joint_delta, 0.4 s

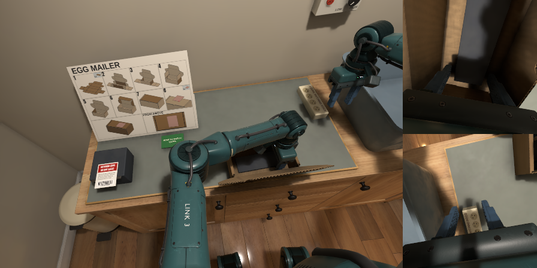R joints 100 32 -106 58 -73 95 -159, 566 -272 171, -17 0 -98, -5 100 1, 47. L joints 80 2 -98 74 82 -79 -14, 459 -61 33, 0 -1 -100, 100 5 0, 72. Torso joints 359. Base. Camera 163 174 718, 53 2 -85, -10 -99 -8

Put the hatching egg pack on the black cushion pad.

R444468499419418247462525 L577517545543559434514500 T502 B500500500
